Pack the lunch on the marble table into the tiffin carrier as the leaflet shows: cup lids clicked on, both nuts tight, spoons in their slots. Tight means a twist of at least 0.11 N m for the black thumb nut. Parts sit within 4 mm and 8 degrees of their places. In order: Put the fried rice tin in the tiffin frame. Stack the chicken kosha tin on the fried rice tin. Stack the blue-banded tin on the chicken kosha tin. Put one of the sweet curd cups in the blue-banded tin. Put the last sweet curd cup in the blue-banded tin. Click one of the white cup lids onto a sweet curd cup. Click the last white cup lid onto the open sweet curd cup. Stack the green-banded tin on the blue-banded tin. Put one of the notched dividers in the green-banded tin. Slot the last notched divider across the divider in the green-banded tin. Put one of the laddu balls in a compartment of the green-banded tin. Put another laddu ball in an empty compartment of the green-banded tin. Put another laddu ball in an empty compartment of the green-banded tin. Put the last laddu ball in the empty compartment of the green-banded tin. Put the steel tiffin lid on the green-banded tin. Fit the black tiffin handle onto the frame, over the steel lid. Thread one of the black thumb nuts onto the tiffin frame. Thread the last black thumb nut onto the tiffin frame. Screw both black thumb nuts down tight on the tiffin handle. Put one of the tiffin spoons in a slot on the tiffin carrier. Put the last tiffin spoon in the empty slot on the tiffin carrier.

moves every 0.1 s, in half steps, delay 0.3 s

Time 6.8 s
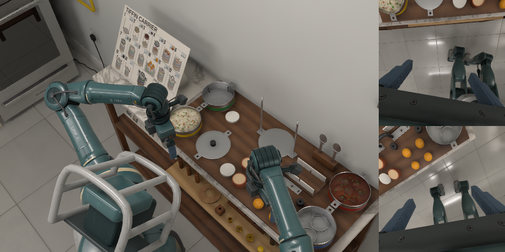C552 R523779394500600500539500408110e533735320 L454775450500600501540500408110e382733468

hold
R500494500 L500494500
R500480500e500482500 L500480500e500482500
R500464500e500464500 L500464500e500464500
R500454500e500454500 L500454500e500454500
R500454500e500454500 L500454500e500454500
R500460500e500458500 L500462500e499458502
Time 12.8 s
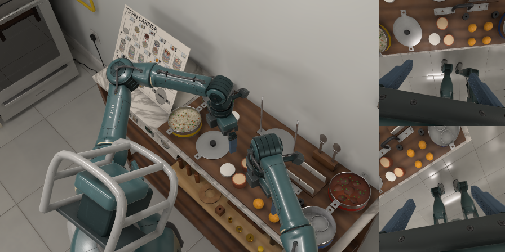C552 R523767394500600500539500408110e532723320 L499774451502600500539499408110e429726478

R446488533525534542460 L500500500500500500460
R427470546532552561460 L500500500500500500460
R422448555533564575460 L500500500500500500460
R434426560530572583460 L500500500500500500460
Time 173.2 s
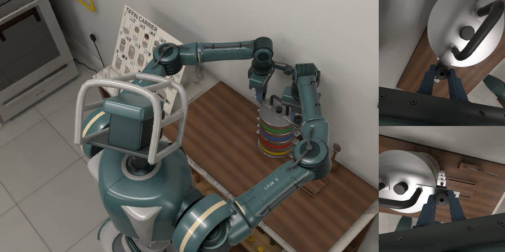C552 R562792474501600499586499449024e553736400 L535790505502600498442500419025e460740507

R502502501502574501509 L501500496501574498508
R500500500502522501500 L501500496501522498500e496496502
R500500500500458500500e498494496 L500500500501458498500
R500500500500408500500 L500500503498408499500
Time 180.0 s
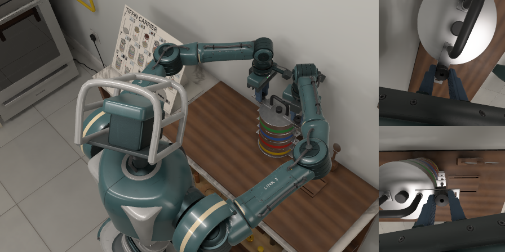C552 R562793474500600499573499432025e553735400 L535791504502600498425500433025e460741507

R500500500500522500500 L500500500501522498500
R500500500500458500500 L500500500500458500500
R500500500500408500500e503506500 L499500502500408500500e499494502
R501500498500382500500 L500500500500382500500
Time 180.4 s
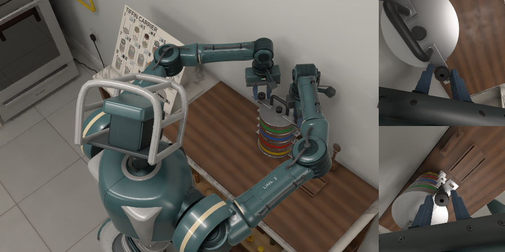C552 R562793474500600500507500400033e552734400 L535791504502600499400502502033e460742507

R500500500500378500500 L500500500500378500500
R500502500500378500500e500506500 L500500500497378500500e500494500
R502500501500378500500 L502500501497378500500
R500500500500378497500 L500500500500378500500
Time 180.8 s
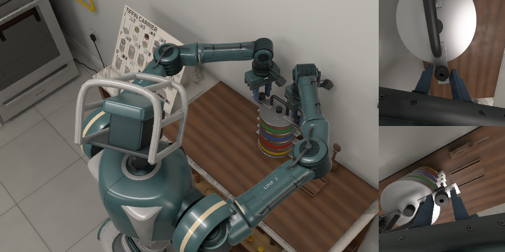C552 R562793474500600500556500417033e553735400 L535791504502600499413502451033e460741507

R500500500500378497500e503506500 L500500500500378500500e500492497
R500500500500380500500 L500500500497380500500
R500500500500380500500 L500498500497380500500
R500502500500378500500e500504500 L500502500499378502500e498494499
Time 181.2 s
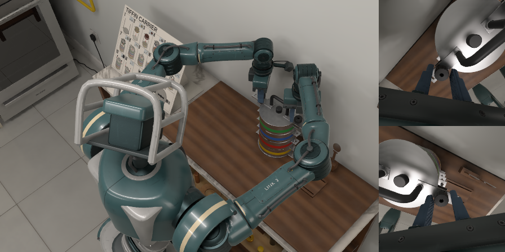C552 R562793474500600500600500491033e553737400 L535791504502600499482500402033e460740507

R500500500501378498500 L500500500499378502500
R500498500501378498500 L500498500500378500500
R500500500498386499484 L500500500500386500484e498492499
R500500500498426499500 L500500500500426500500
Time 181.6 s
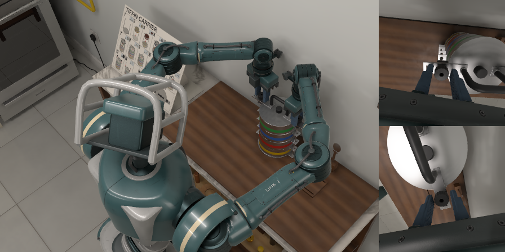C552 R562793474500600500571501571033e553738400 L535791504502600499564498423033e460739506

R500500500500470500500 L500500500498470499500
R500500500
hold
hold
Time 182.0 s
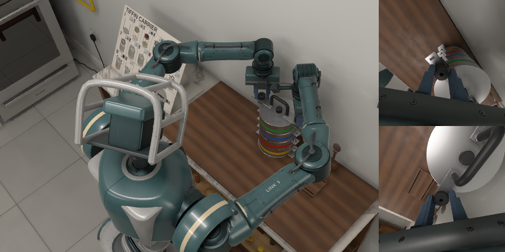C552 R562793474500600499504501600025e553740400 L535791504502600499599498488025e460737506

R500500500500500500490 L500500500500500500490
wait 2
R500500500500550500500e498490499 L500500500500550500500
R500500500500598500500 L500500500500598500500
R500500500500618500500 L500500500501620498500
R500500500500620500500e500494500 L500500500501620498500e499502502
